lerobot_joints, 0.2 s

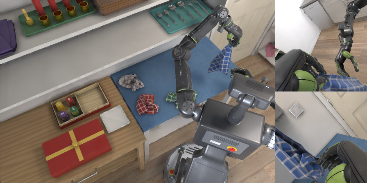R joints 47 43 -58 116 52 -20 95, 469 21 1011, -8 98 -16, 100 8 0, 34, tips 15 22 124, 21 71 126, 4 72 125, -12 72 122, -28 74 109. L joints 108 27 -65 63 118 -96 -35, 502 100 1216, 1 -5 -100, -8 100 -5, 0, tips 18 -49 122, 21 -63 125, 4 -46 125, -12 -51 121, -28 -53 110. Torso joints 374. Base. Camera -578 204 2206, 49 24 -84, 39 -92 -4
{"right_j1.pos": 46.7, "right_j2.pos": 43.3, "right_j3.pos": -57.6, "right_j4.pos": 116.2, "right_j5.pos": 52.1, "right_j6.pos": -19.7, "right_j7.pos": 94.5, "right_grip.pos": 36, "right_thumb_x.pos": 15.0, "right_thumb_y.pos": 22.2, "right_thumb_z.pos": 124.4, "right_index_x.pos": 20.9, "right_index_y.pos": 71.0, "right_index_z.pos": 125.7, "right_middle_x.pos": 3.8, "right_middle_y.pos": 71.5, "right_middle_z.pos": 125.4, "right_ring_x.pos": -12.4, "right_ring_y.pos": 72.0, "right_ring_z.pos": 121.5, "right_little_x.pos": -27.7, "right_little_y.pos": 73.7, "right_little_z.pos": 109.0, "left_j1.pos": 108.1, "left_j2.pos": 27.4, "left_j3.pos": -64.7, "left_j4.pos": 63.3, "left_j5.pos": 117.9, "left_j6.pos": -96.0, "left_j7.pos": -35.4, "left_grip.pos": 0, "left_thumb_x.pos": 18.4, "left_thumb_y.pos": -49.1, "left_thumb_z.pos": 122.2, "left_index_x.pos": 21.2, "left_index_y.pos": -63.3, "left_index_z.pos": 124.8, "left_middle_x.pos": 3.7, "left_middle_y.pos": -45.9, "left_middle_z.pos": 124.6, "left_ring_x.pos": -12.5, "left_ring_y.pos": -51.1, "left_ring_z.pos": 121.2, "left_little_x.pos": -28.0, "left_little_y.pos": -53.0, "left_little_z.pos": 109.5, "t1.pos": 374.2, "forward.pos": 0.0, "left.pos": 0.0, "turn_left.pos": 0.0}

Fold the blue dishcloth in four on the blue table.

{"right_j1.pos": 37.9, "right_j2.pos": 37.6, "right_j3.pos": -49.1, "right_j4.pos": 119.3, "right_j5.pos": 38.3, "right_j6.pos": -27.4, "right_j7.pos": 101.2, "right_grip.pos": 36, "right_thumb_x.pos": 15.2, "right_thumb_y.pos": 21.9, "right_thumb_z.pos": 124.3, "right_index_x.pos": 20.9, "right_index_y.pos": 71.1, "right_index_z.pos": 125.7, "right_middle_x.pos": 3.8, "right_middle_y.pos": 71.6, "right_middle_z.pos": 125.4, "right_ring_x.pos": -12.4, "right_ring_y.pos": 72.1, "right_ring_z.pos": 121.5, "right_little_x.pos": -27.6, "right_little_y.pos": 73.9, "right_little_z.pos": 109.0, "left_j1.pos": 108.1, "left_j2.pos": 27.4, "left_j3.pos": -64.7, "left_j4.pos": 63.3, "left_j5.pos": 117.9, "left_j6.pos": -96.0, "left_j7.pos": -35.4, "left_grip.pos": 0, "left_thumb_x.pos": 15.7, "left_thumb_y.pos": -54.3, "left_thumb_z.pos": 120.1, "left_index_x.pos": 20.9, "left_index_y.pos": -60.5, "left_index_z.pos": 124.0, "left_middle_x.pos": 3.8, "left_middle_y.pos": -44.1, "left_middle_z.pos": 123.5, "left_ring_x.pos": -12.5, "left_ring_y.pos": -51.1, "left_ring_z.pos": 121.2, "left_little_x.pos": -28.0, "left_little_y.pos": -53.1, "left_little_z.pos": 109.5, "t1.pos": 374.2, "forward.pos": -0.1, "left.pos": 0.0, "turn_left.pos": 0.0}
